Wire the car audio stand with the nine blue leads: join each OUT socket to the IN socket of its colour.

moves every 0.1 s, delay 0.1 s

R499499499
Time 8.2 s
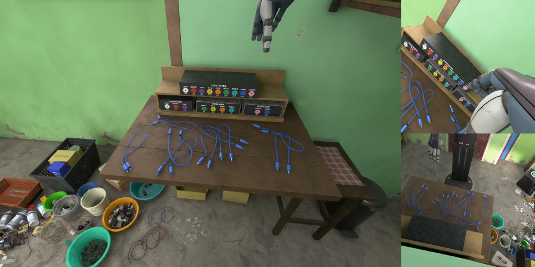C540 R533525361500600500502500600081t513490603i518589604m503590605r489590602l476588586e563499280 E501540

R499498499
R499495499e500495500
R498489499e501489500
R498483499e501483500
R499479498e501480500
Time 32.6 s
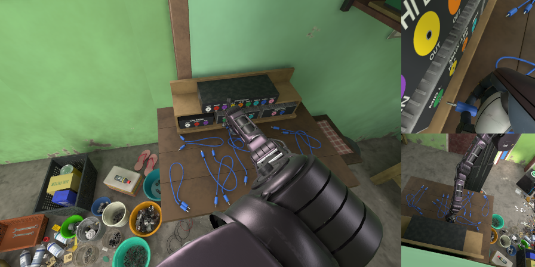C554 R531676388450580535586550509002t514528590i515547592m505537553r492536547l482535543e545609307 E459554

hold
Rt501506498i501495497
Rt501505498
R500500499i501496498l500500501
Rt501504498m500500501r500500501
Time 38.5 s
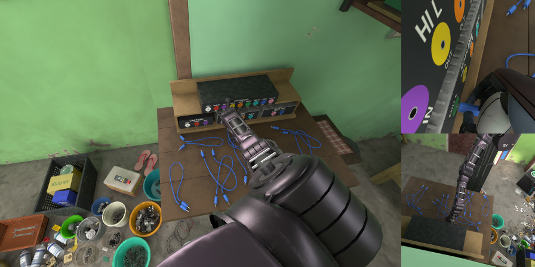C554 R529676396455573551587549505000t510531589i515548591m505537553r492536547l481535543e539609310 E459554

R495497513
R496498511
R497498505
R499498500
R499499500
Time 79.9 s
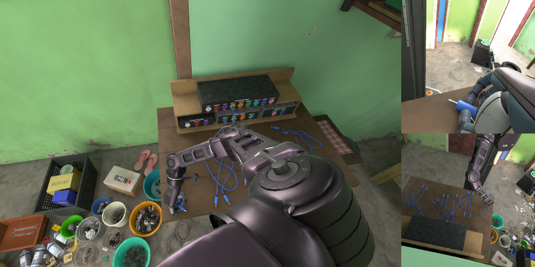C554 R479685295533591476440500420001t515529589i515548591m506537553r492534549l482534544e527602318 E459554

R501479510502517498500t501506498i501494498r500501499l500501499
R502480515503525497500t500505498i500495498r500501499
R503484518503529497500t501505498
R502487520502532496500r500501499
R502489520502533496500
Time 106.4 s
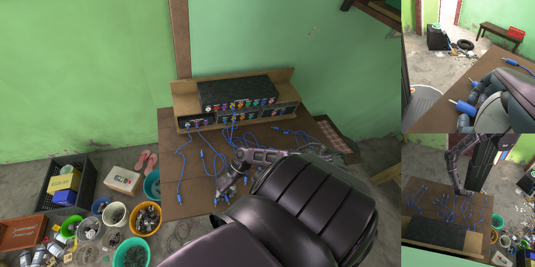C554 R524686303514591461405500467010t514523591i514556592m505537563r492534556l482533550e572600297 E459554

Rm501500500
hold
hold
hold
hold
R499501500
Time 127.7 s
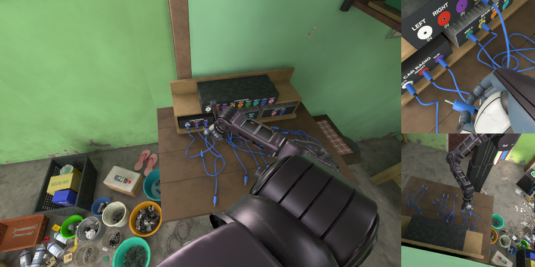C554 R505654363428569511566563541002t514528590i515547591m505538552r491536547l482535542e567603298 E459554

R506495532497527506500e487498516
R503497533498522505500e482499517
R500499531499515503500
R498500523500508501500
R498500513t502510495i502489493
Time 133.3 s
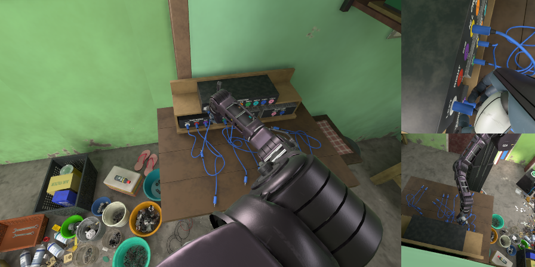C554 R507651390437561549571570504010t514523591i514556591m505537563r492534557l482532550e552605308 E459554

R515482469501493500500m500500499r500500499e539491484
R515486458501489500500r500500499
R509498449500489499500
R502511445500491498500
R496521445501493496500
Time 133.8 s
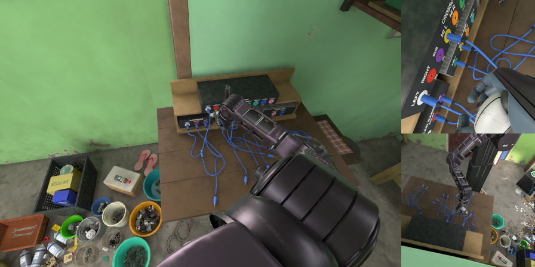C554 R513647370432561540570570514010t514524591i514556591m505537563r492534556l482532550e569603296 E459554

R492527448502494493500
R489531455505494486500e496515478
R486532462506494480500
R486525476507496480500
R487517490507497483500e474521489
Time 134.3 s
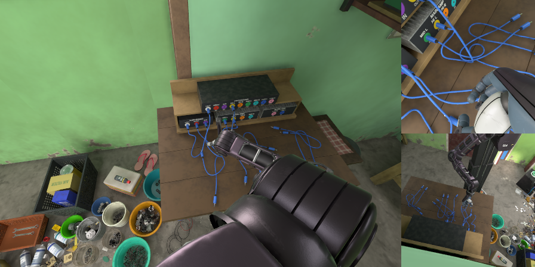C554 R509661347443573538582551527010t514524591i514556591m505537563r492534556l482532550e566611285 E459554

R489513496506498485500e458534465
R492514495505498485500e447537451
R493519493506498481500e447529457
R491524494509498477500e453519472
R492525496509499479500e461512483
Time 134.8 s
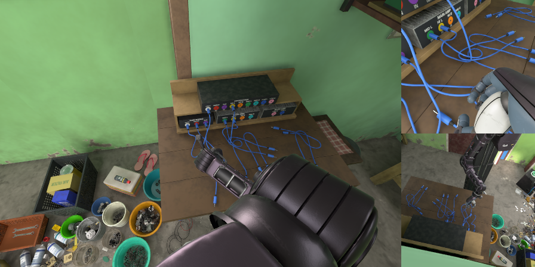C554 R505670345464582544591521534010t514524591i514556591m505537563r492534556l482532550e544625268 E459554

R494521498507499484500e472506492
R497512499504499491500
R499505499
hold
hold
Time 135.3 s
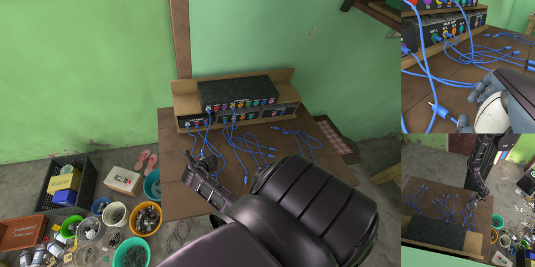C554 R504677344480584551593500537010t514524591i514556591m505537563r492534556l482532550e537626266 E459554

hold
R495501506495499497500
R491503512490498495500
R489507515489497495500
R492512511491497496500
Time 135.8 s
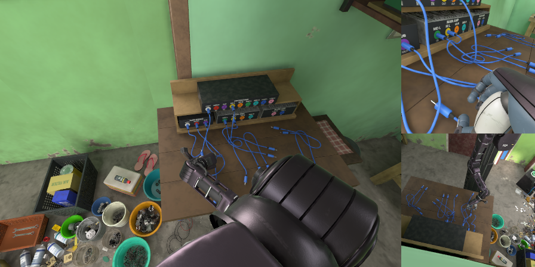C554 R502679347482588543592500538010t514524591i514556591m505537563r492534556l482532550e532626272 E459554

R495514506
R498514502
R499511502
R499506505
R498503507
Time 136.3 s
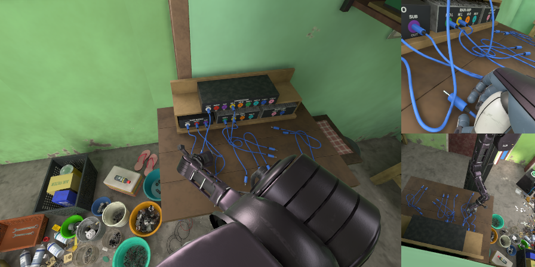C554 R500685350484591537591500540010t514524591i514556591m505537563r492534556l482532550e529626276 E459554

R498502507
R499502504
hold
hold
Rt500504500i500495500
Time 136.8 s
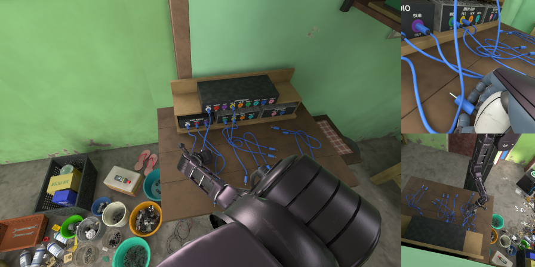C554 R500686353484591538591500540010t514524590i514556591m505537563r492534556l482532550e528626277 E459554

hold
hold
Rt500502500i501495500
Ri501495500
Rt500499500i500499500
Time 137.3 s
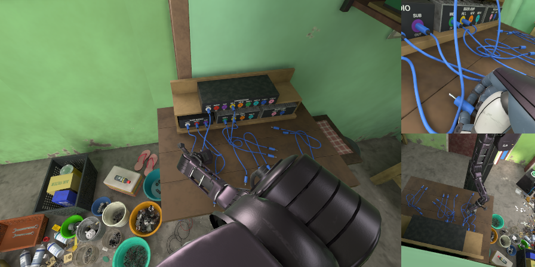C554 R500686353484591538591500540004t515527590i515551592m505537563r492534556l482532550e528626277 E459554

Rt500503498i500495497m500500499r500500499
Rt501509495i502490494m500500497r500500497l500501498
Rt502513493i503487492
Rt501509497i502491496m500500497l501500498
Rt500505499i500495498m500500497r500500498l501500498
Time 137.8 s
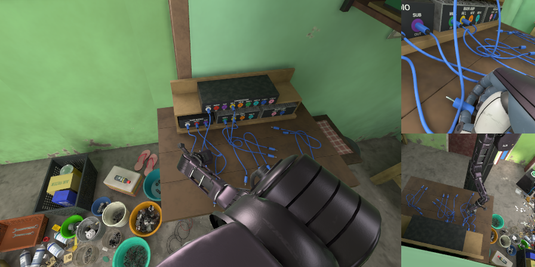C554 R500686353484591538591500540001t515528589i516548590m505537560r492534553l482533548e527626277 E459554

Rr500500498
Ri500494497m500500497r500500498l500500498
Rt501506498r500500498l500500498
hold
Rm500500498r500500498l500501498
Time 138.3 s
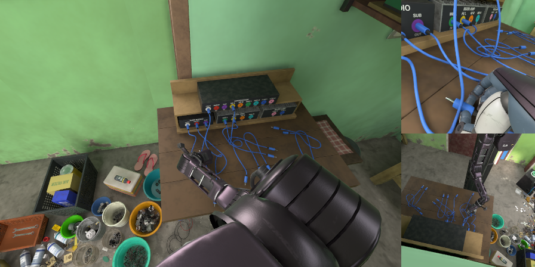C554 R500686353484591538591500540002t514528590i515548591m505537556r492534551l483533545e527626277 E459554

R500499498
R502497492500498500500
R506494485500495501500m500501498r500501498l500501499
R510486480500490503500
R512478480500488507500
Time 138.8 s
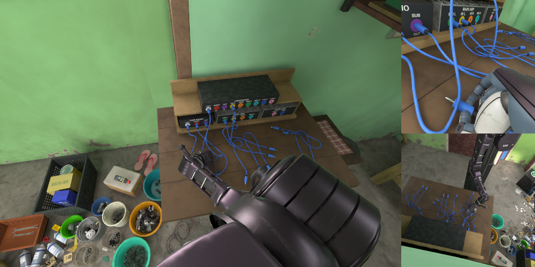C554 R501685350482591537590500543002t514528590i515548591m505537554r492534549l482534543e531626274 E459554

R514468494497492512500i501493497r499501499e535496483
R515462512494499516500t501508497i501492496
R515464525492507515500t501510496i502490495
R514469531492512513500t501506498i501494497r500501499e488501516
R514472533493514512500e439510503
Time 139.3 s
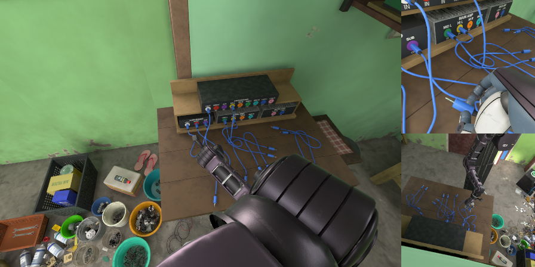C554 R508669350461587530585521549002t514528590i515548592m505538552r491535547l482535543e545624271 E459554

R514476528494514511500r500501500e398507500
R513482521493514510500t502508497i502492496e386492514
R512482523493514510500t502509496i502491495e398472540
R513480531493515512500t502511495i502490494e420457562
R509484538494514512500t502512494i502488493e457458564
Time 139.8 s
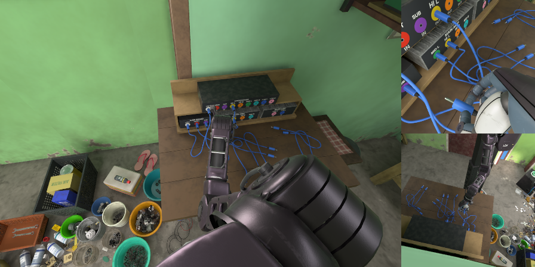C554 R517656367449580531586546521002t514528590i516548592m505538552r491536547l482535543e497617286 E459554

R504489541496510509500t502513494i501487492e492470553
R502494537498507505500e507479540
R499497528e505483529
R497499516e501488517
Re500494508
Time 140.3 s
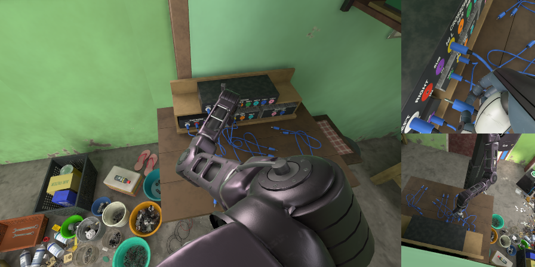C554 R518652384444575534582557508001t514529590i516548592m505538552r491536547l482535543e494606304 E459554

Rt503508497i501491495
Rt502505498i500494497
hold
Ri500494496
hold
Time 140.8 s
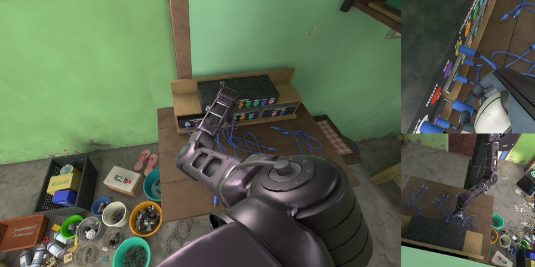C554 R518652385444576534582557508002t514528590i516548592m505538552r491536547l482535543e495606305 E459554

hold
R500499498
hold
hold
hold
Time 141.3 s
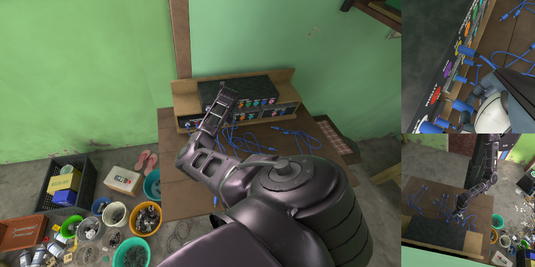C554 R518652385444576534582557508002t514528590i516548592m505538552r491536547l482535543e495606305 E459554

R498501503502500500500
R497502507503500500500
R498502508
R499500506
R499498502
R499496500
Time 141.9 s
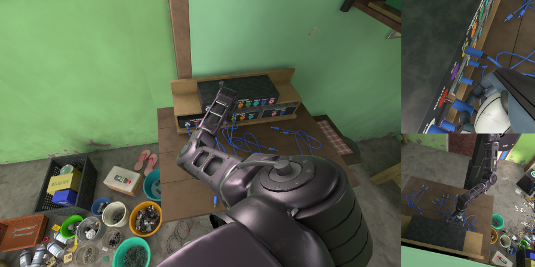C554 R517653388444575536582557509002t514528590i516548592m505538552r491536547l482535543e496605306 E459554

R499496500
R499497500
R499498501
R499499501
hold
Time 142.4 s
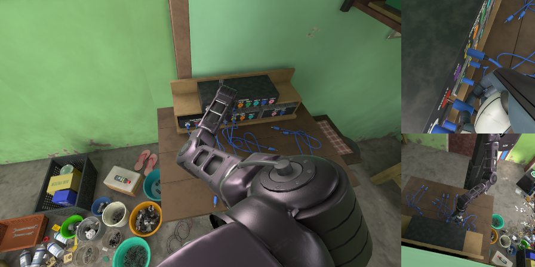C554 R517652389444575536582557509002t514528590i516548592m505538552r491536547l482535543e496605307 E459554

Rt502507497i501493496
R500499500t502508496i501492495
Rt502510496i501491495
Rt502511495i502490494
Rt502512494i502488493
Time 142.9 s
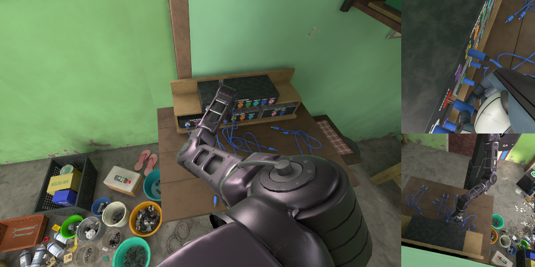C554 R517652389444575536582557509002t514529590i515548591m505538552r491536547l482535543e496605307 E459554

R499500500501500501500t503516492i503485490m500500501
R499499501505502501500t504522486i504479483
R499498502509504501500t504522485i503478482
R500499501511505502500t505523485i505478482e499510487
R500499503510504502500m500500499e504512488
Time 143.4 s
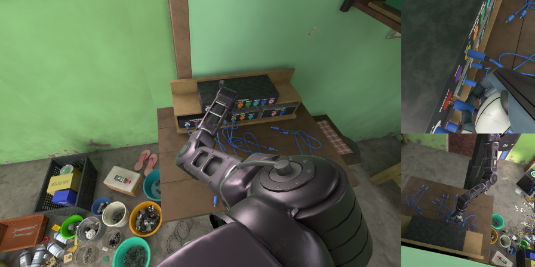C554 R517652390445571544581557510000t513530589i516548591m505538553r491536547l482535543e495607304 E459554

R498498507506502501500
R497497510503501501500
R497496512
R497496512
R497498510
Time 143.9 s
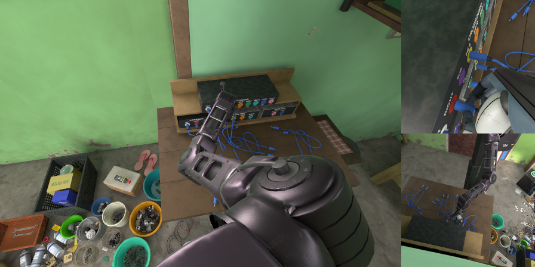C554 R516652393445567550581558512000t512530590i515548592m505538552r491536547l482535543e496608305 E459554

R498498507
R499498502
R500499498
R500499497
hold
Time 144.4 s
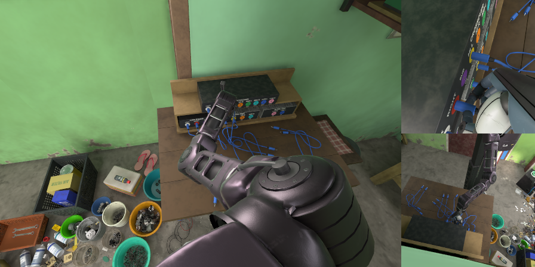C554 R517652392445566551581558512000t513530590i515548592m505538552r491536547l482535543e496608303 E459554

R500498498t506523483i506477481
hold
hold
Re510507497
R501498499e524515492
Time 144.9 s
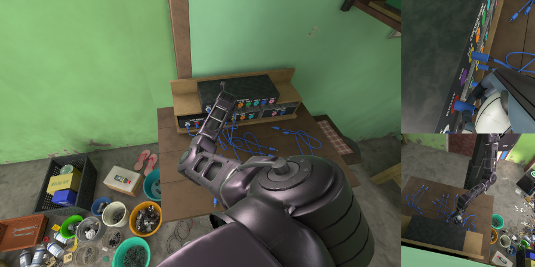C554 R517652392445566550581558512000t513530590i515548592m505538552r491536547l482535543e497609302 E459554

R501498499e535519491
R501498499501500500500e540518492
Re542514494
Re544510496
Re546506499
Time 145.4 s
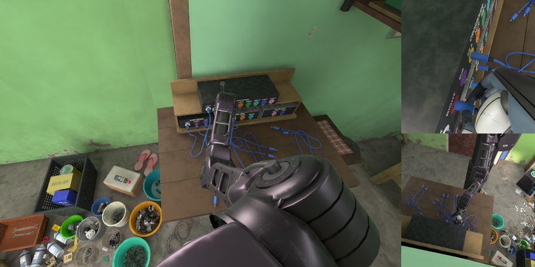C554 R517652392445567551581557512000t513530590i515548592m505538552r491536547l482535543e516617298 E459554

Re546502502
Re547497504
R500498499e546492507
Re544488509
Re542484512
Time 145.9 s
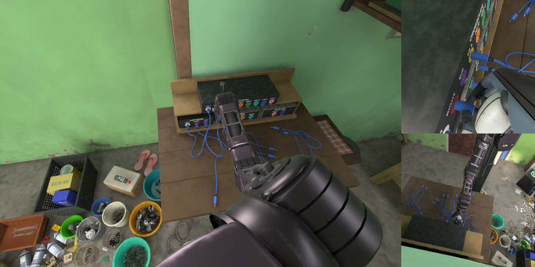C554 R516652392445567551581557512000t513530590i515548592m505538552r491536547l482535543e534616300 E459554

Rt504521486i505478484m500500501l500500501e533484511
R501498499t503511493i503488492m500499504r500498502e521488508
Rt501498499i500502498m500500505r500499504l501499504e510493504
Rt501493501i499507499m500499506r500499505l501498506
R500499499t501493502i499508500r500499504
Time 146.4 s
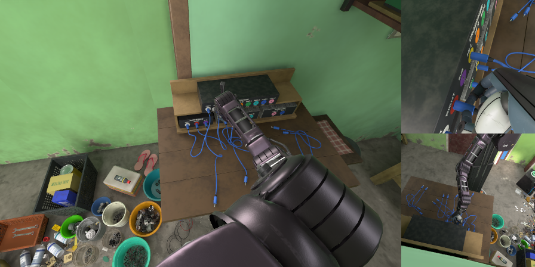C554 R517652392445566551581558512003t514529590i515550591m505537556r492535550l482534545e547610304 E459554

Rt501494501i499506500m500500502r500500502
Rt501498500i500502500m500500504r500500502
Rt500500499m500500503l500500501
Rr500500502
Ri500499500
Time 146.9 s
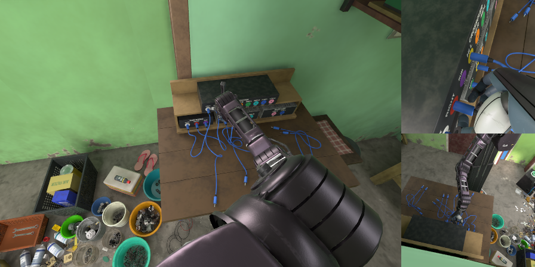C554 R517652392445566551581558513011t515523590i515556591m505536562r492534554l482533550e548610304 E459554

hold
Rr500500501
R502495495500499500500m500501501
R507486487500498500500
R512481476500493499500m500500501
R513482465500486498500e534500475
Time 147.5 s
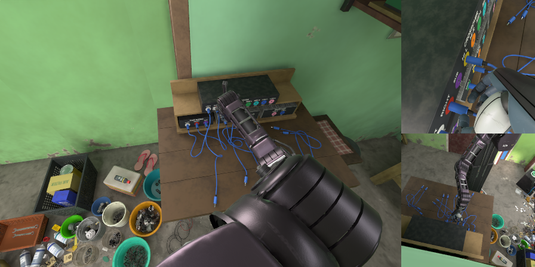C554 R519647387443566549580557516011t515523590i515556591m505537563r492534555l482533550e554610300 E459554

R511489461501478497500
R506497463502472496500
R501504468503468495500m500500499
R498509470503467494500
R496511472504466494500
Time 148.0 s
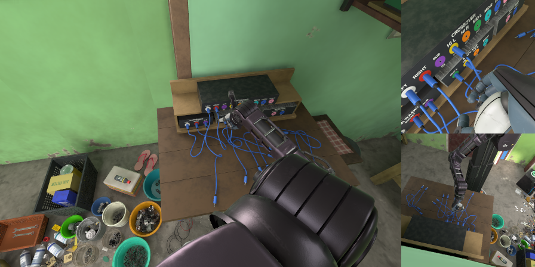C554 R522646369432570520568550554011t515523590i515556591m505536562r492534555l482533550e570606288 E459554

R495511472505466494500e526480492
R496511473506466495500
R496511473506466496500
R495512473506466497500
R494512473507467498500
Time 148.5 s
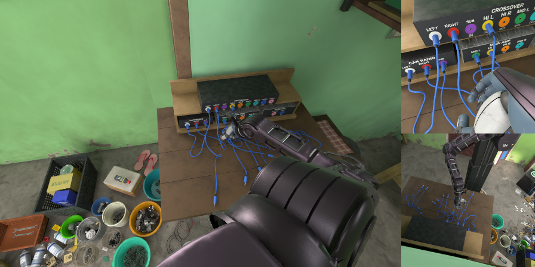C554 R520653354436576487528538588011t515523590i515556591m505536562r492534555l482533550e582596286 E459554

R494512473507467498500
R494512472508466499500
R494512472508466500500
R494512472508466501500
R495512473507466501500
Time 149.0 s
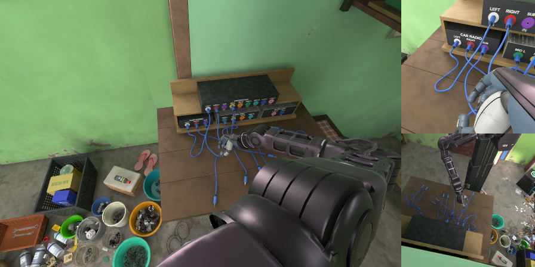C554 R517659339451580464473525593011t515523590i515556591m505536562r492534555l482533550e586584293 E459554

R494511472507466502500
R493511472507466504500
R493511471506466505500
R493512471506466506500
R493514471506466506500
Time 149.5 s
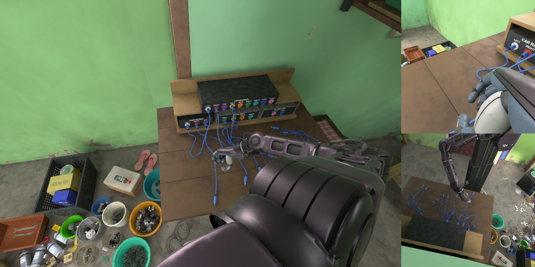C554 R516665325472582451424512564011t515523590i515556591m505536562r492534555l482533550e583591291 E459554

R493516472505467506500
R494517475503470506500
R495518480502475505500
R496520485502482504500
R498516490501489502500
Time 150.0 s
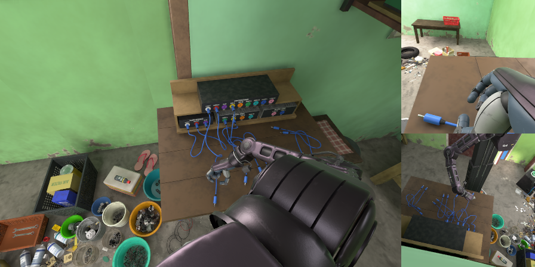C554 R514674314487583446403501524011t515523590i515556591m505536562r492534555l482533550e576600290 E459554

R499508495
R499502499
hold
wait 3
R500500500
R500500501
